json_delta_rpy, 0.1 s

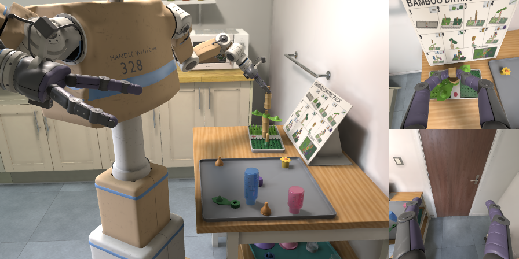R 367 -417 558, 87 40 -29, 42 -91 1, 126, tips 0 -74 146, 0 74 147. L 224 742 258, 61 28 -74, 42 -91 0, 7, tips 0 10 145, 0 -14 146. Base. Camera 697 -784 713, -46 80 -38, 87 49 -2

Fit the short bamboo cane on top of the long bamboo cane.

{"left": {"grip": 0.00}}
